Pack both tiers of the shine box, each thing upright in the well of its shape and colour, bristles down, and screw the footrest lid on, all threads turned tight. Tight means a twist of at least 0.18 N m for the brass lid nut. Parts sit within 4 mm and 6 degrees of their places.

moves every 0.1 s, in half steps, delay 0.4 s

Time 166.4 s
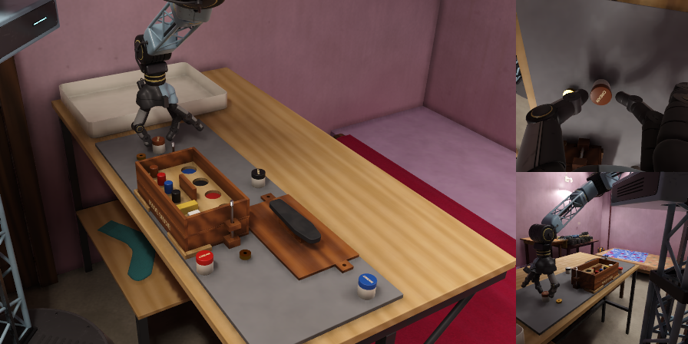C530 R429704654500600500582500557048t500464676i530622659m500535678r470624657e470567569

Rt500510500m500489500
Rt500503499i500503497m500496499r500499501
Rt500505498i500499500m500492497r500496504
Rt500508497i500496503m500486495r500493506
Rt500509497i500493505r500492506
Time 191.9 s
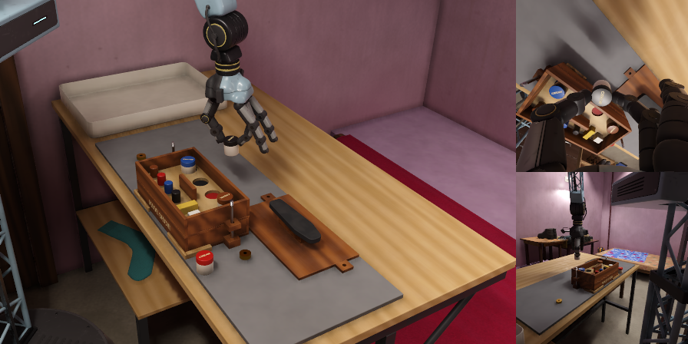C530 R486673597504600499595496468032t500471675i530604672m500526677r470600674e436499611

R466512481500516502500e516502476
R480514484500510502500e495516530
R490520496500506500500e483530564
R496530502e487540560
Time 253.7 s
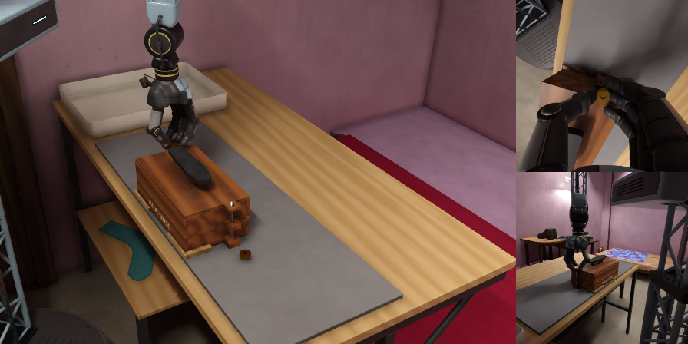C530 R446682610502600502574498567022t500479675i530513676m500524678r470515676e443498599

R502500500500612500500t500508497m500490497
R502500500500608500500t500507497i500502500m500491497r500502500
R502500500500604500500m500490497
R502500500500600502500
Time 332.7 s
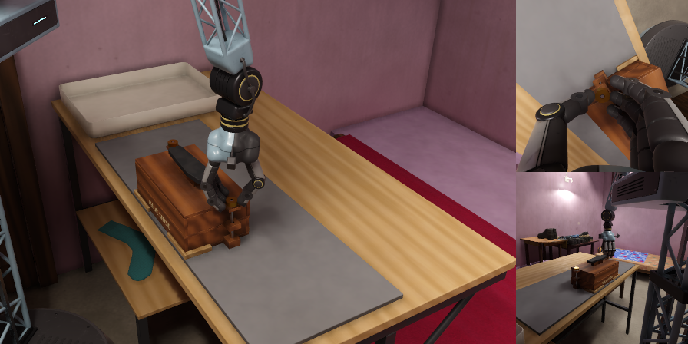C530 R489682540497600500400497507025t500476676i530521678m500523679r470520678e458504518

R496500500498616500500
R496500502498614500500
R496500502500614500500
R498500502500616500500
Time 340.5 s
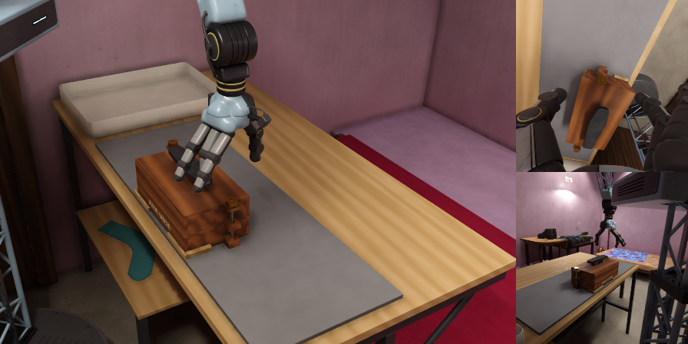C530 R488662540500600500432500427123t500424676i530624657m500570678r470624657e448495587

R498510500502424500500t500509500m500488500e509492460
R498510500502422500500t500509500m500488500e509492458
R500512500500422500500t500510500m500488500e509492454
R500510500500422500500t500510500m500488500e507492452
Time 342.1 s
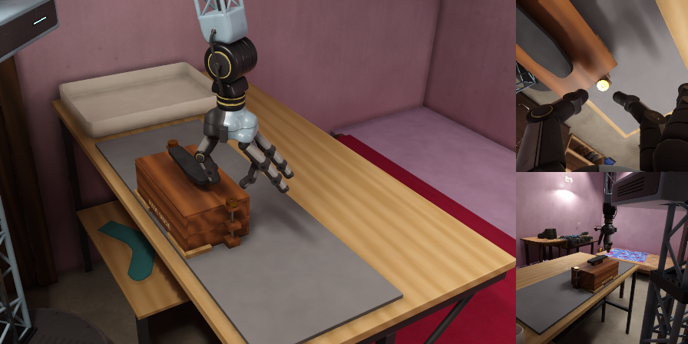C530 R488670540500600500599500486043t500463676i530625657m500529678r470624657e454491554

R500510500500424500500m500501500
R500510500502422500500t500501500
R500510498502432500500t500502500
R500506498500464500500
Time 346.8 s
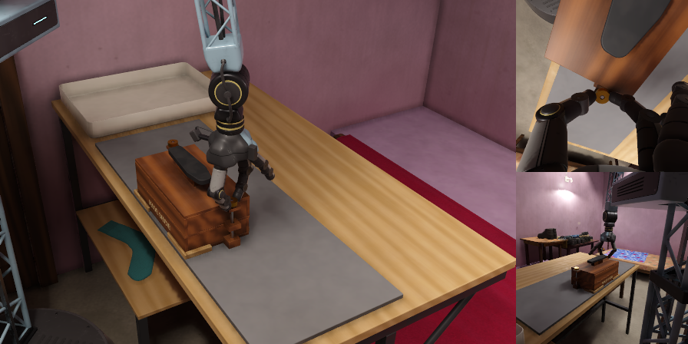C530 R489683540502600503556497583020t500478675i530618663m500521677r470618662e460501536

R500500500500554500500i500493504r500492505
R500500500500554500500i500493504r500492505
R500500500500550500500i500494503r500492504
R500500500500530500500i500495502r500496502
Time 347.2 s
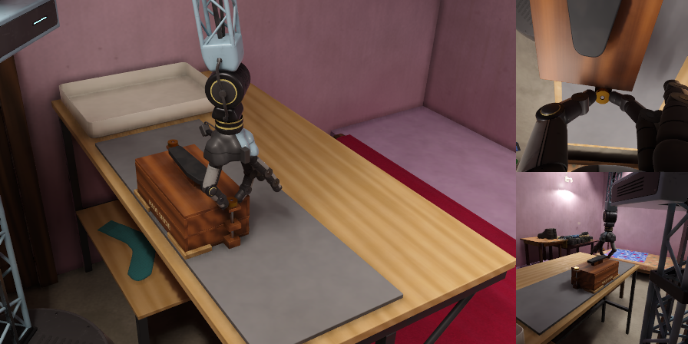C530 R488683540502600502579497561020t500478675i530610669m500521677r470610668e460501539

Ri500496502r500497501
Ri500496502r500497501
hold
Rt500515494m500475490
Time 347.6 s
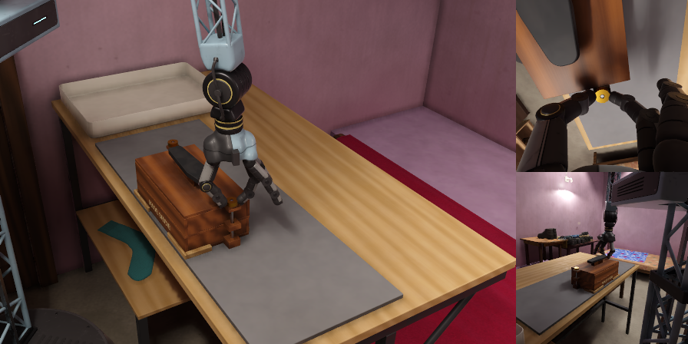C530 R489683539503600501597497523021t500478675i530600674m500522677r470599675e460501542

Rt500505498i500501499m500491497r500501500
Rt500499500i500502499m500500501r500502499
Rm500501500
Rt500499500
R496500504500500502500t500499500m500501499
Rt500497500m500502499
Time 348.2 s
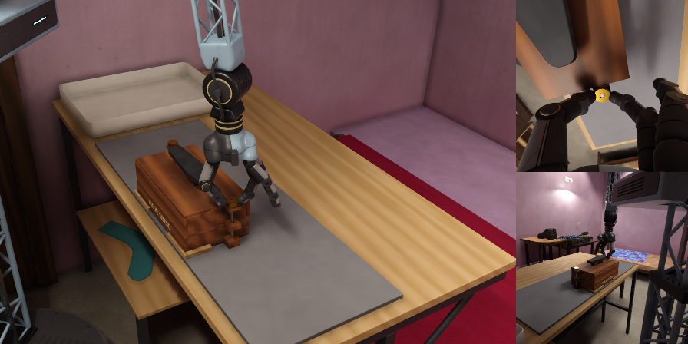C530 R489683539503600501598497521022t500477675i530596676m500522677r470596676e460501543

R498500506t500491501i500509495m500506500r500509495
Rt500489501i500517490m500507500r500518489
Rt500488501i500518489m500505501r500520488
Rt500488501i500516489r500518488
Rt500488502i500511491r500511492
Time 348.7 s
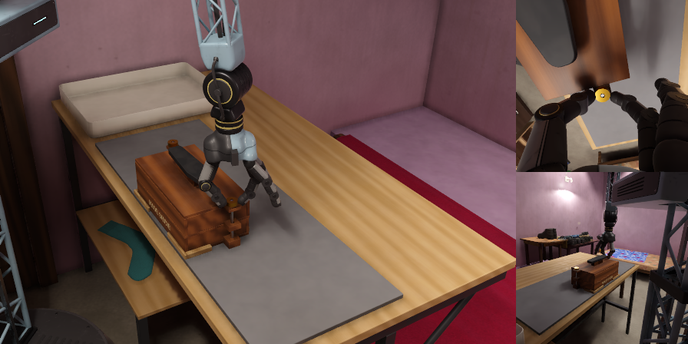C530 R489683539503600500598497521025t500476675i530598675m500525677r470597675e460501543

Rt500491501i500508493m500499500r500506495
R500498500t500494501r500503497
R498492498t500496501r500502498
R498492500t500502501
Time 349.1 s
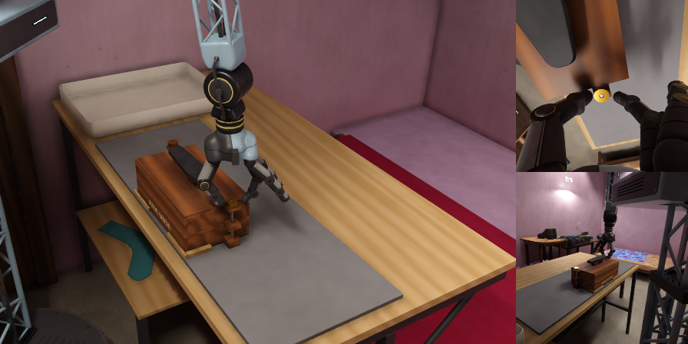C530 R489683540502600500598497521039t500469675i530616664m500531678r470618663e460501544

R500496500t500506500
hold
hold
hold
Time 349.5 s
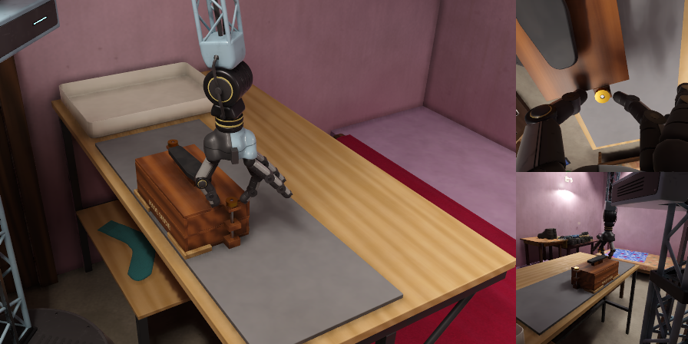C530 R488682540502600501598498521046t500461676i530624658m500530678r470623658e459500544

hold
R502500500500456500500t500501500
R504500498500412500500
R502504496500396500500e501504470
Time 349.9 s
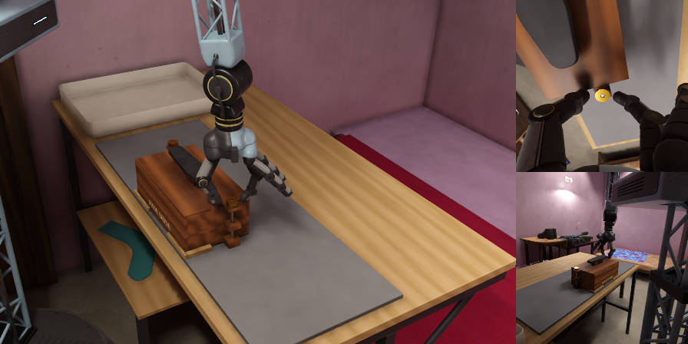C530 R488681540502600501598498521041t500466676i530624657m500530678r470624658e459500544

R500506498502402500500
R500508500500440500500
R500508500
R500506500
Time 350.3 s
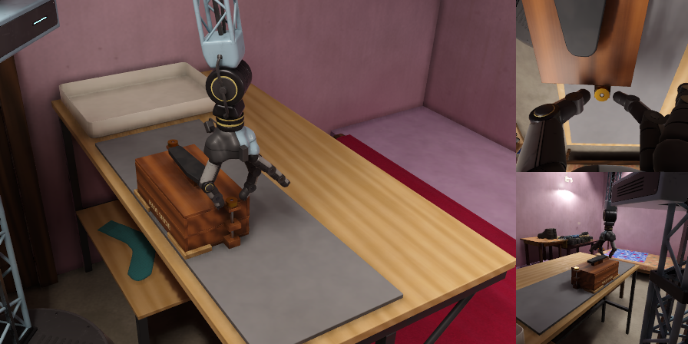C530 R489681540502600501580498560040t500467676i530624657m500530678r470624657e459500541

R498504498500502500500
R498504498m500501501
Rm500501501
R498504500500502500500
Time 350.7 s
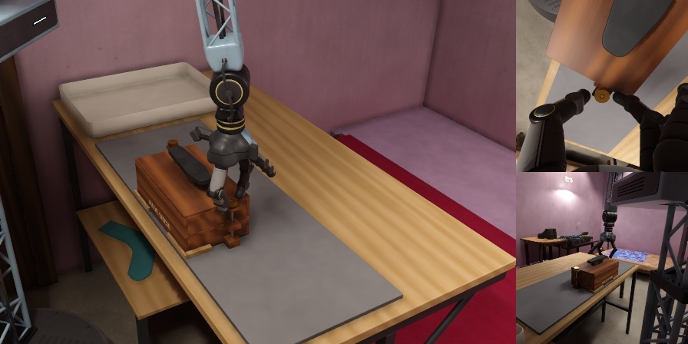C530 R489683540501600502552498585039t500467676i530624657m500529678r470624657e460501537

hold
hold
R498502500m500501501
R498500502
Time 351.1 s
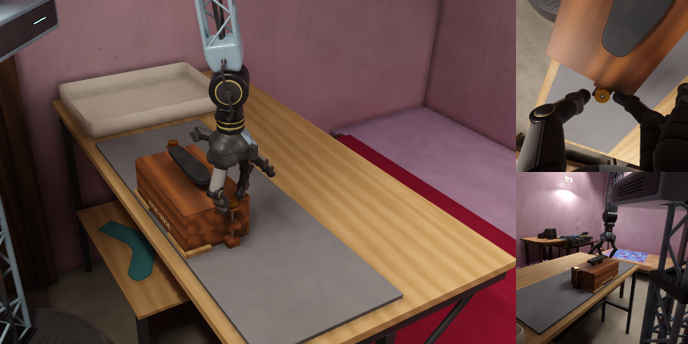C530 R489683540502600502552497585039t500467676i530624657m500530678r470624657e460501536

R498498502
hold
R500500500
hold
Rm500499500
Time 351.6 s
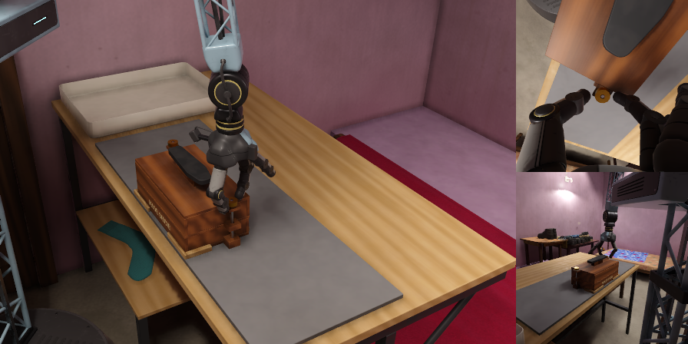C530 R489683540502600503552497585040t500467676i530624657m500530678r470624657e460501536

hold
Rt500504500m500495500
Rt500506500m500494500
Rm500494500
Rt500506500m500494500
Rt500506500m500494500
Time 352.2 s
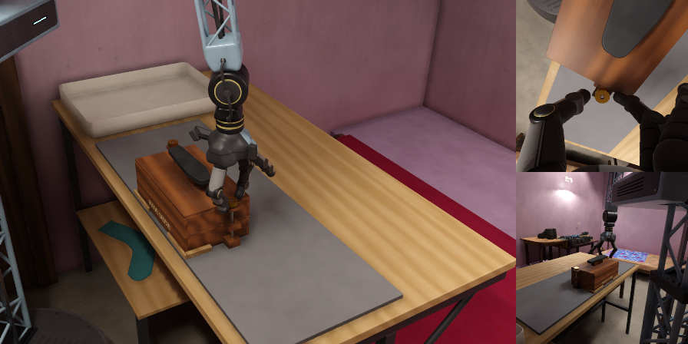C530 R489682540502600502553497585040t500467676i530624657m500530679r470624657e460501536

Rt500506500m500494500
Rt500501500m500498499
Rt500508497i500498502m500486495r500498502
Rt500516493i500493506m500474488r500493506
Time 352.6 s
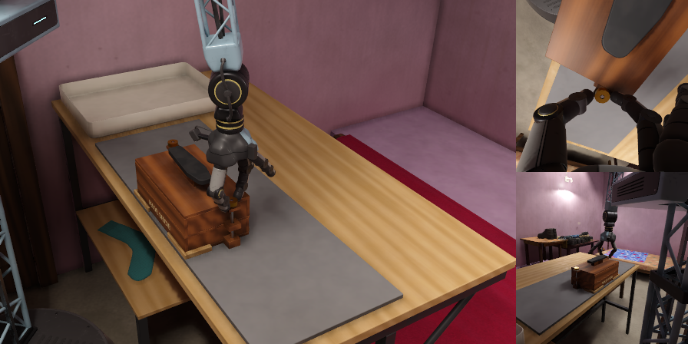C530 R489682540502600502553497585028t500474676i530624657m500524679r470624657e460501536

Rt500522490m500465483
R500500500500512500500t500521491i500492506m500466484r500492506
R500500500500534500500i500492506r500492506
R500498500500548500500i500492506r500492506
R500498500500552500500i500492505r500492505
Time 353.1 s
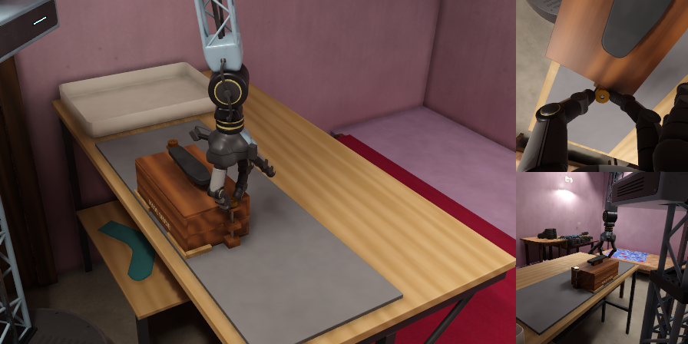C530 R489683540502600502553497585023t500477676i530622659m500522678r470622659e460501536

R502500498498554500500i500492505r500492505
R500500498498552500500i500492505m500468485r500492505
R498498500500552500500i500492505r500492505
R498498502500552500500i500492504r500493504
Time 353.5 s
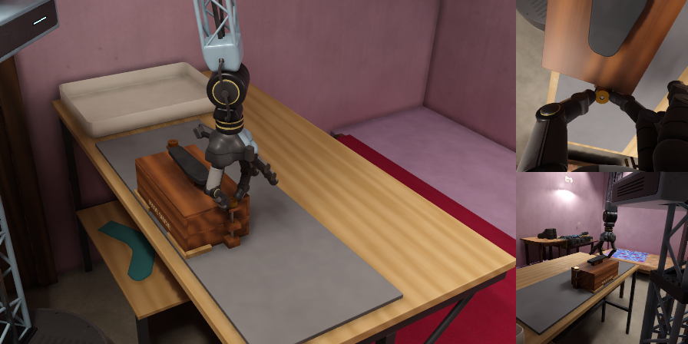C530 R489683540502600502566497575021t500477675i530614666m500522678r470614666e460501538

R500500500500540500500
R498500500500520500500
R498500502i500497501
hold
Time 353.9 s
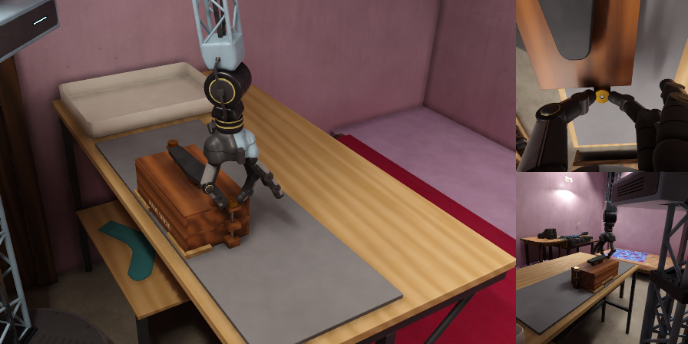C530 R489683540503600501592497539020t500478675i530603673m500521678r470603673e460501542

hold
Rt500511496m500483494
Rt500499500i500501500m500499500
Rm500501500
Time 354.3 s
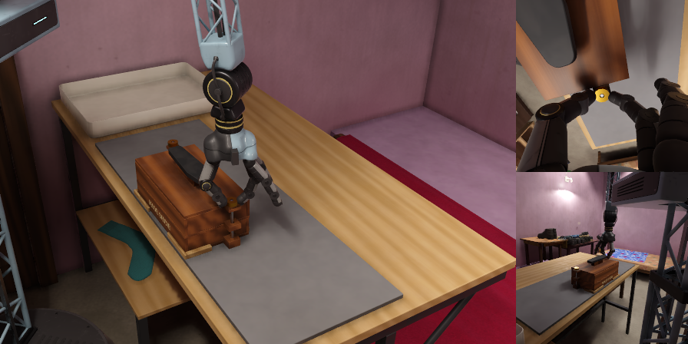C530 R489683539503600500598497521021t500477675i530597675m500521678r470599675e460501544

Rt500499500
Rt500499500
Rt500498500m500500499
Rt500494500i500502499m500504499r500502499
Rt500490501i500515492m500508500r500513492
Rt500489500i500520488r500519488
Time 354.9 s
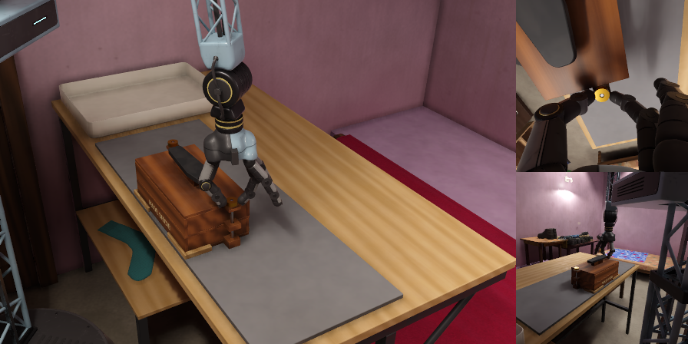C530 R489682539503600500598497521024t500476675i530597676m500523678r470599675e460501544

Rt500490501i500520486m500504501r500519487
Ri500514489m500501500r500513490
Rt500495501i500509492r500508493
R498498500i500506495r500505495
R500494500
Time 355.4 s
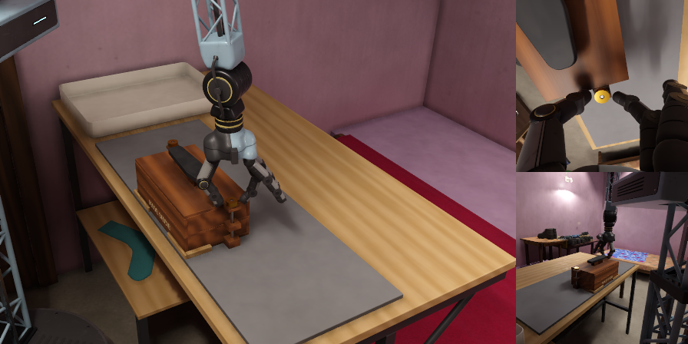C530 R489682540503600500598497521039t500468675i530612667m500530678r470613667e460501544

R500492500t500502500r500502498
R500494500t500504500
Rt500505500
hold
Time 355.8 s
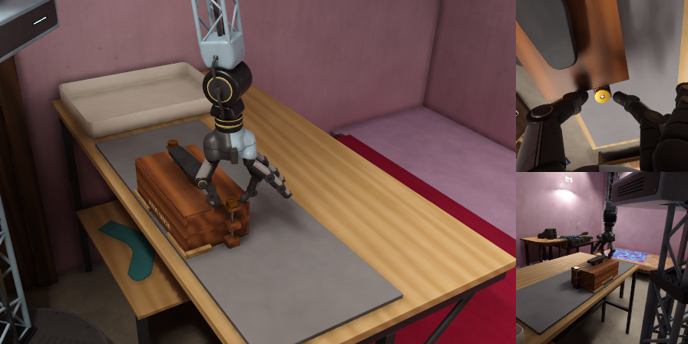C530 R488682540503600500598497521044t500463676i530623658m500530678r470623658e460501544

hold
hold
hold
R500478500500494500500t500501500m500499500e490482510
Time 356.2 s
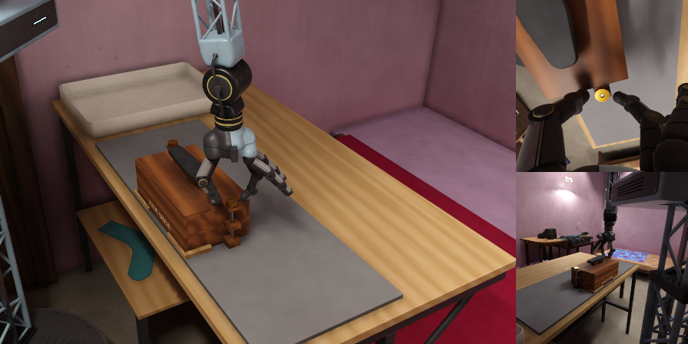C530 R489681540503600500598497521042t500465676i530624657m500530678r470624657e459500544

R498458502500484500500
R494454510500470500500
R488462518498456500500
R481468532498442502500
R473470546498432502500
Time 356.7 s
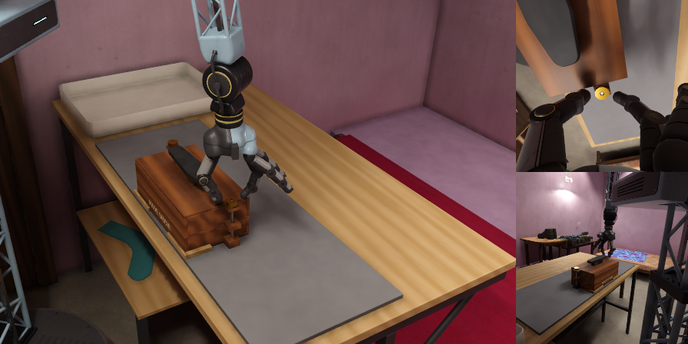C530 R489678540503600501597497524039t500468676i530624657m500530678r470624657e458498545

R465478553498426500500
R467486555498424500500
R465492557498426502500
R465494557498426502500
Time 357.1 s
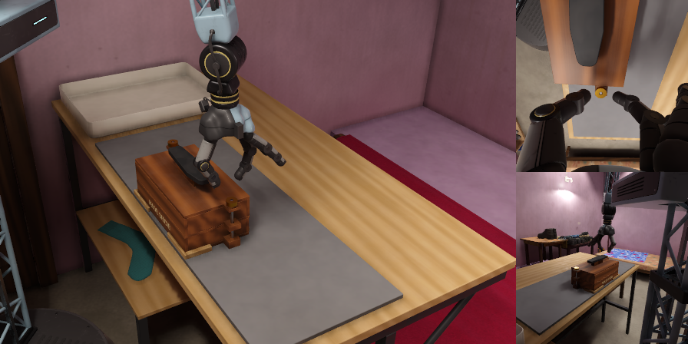C530 R485670545502600501581498558038t500468676i530624657m500529678r470624657e453490547

R465496557500426500500
R465500559500426500500
R465500557498426502500
R465500559498426502500
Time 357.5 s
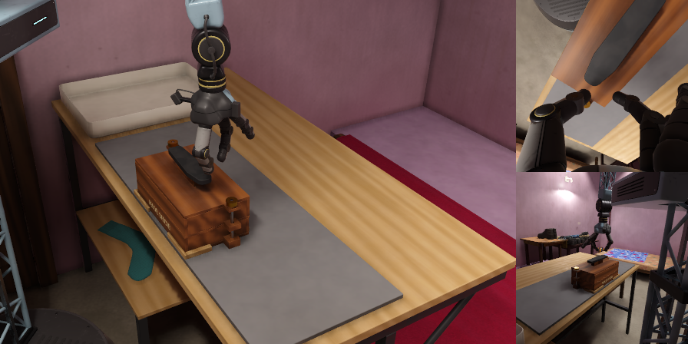C530 R478667558502600500536499593038t500468676i530624657m500529678r470624657e450485553

R465500559500426500500
R465500557500426500500
R465500557498426502500
R465500559498426502500
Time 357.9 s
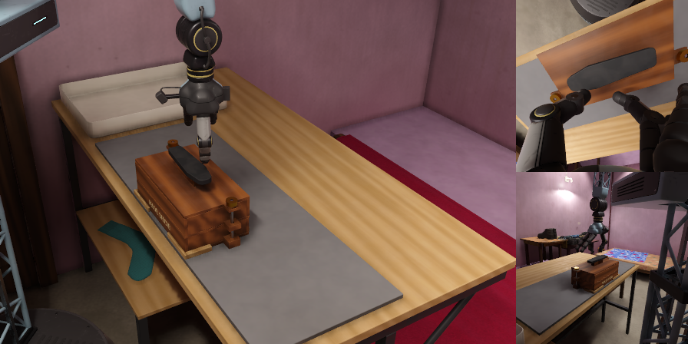C530 R471667569502600500486500599038t500468676i530624657m500529678r470624657e448484562

R465500559500426500500
R465500557500426500500
R465502559500426502500
R465506559500424502500
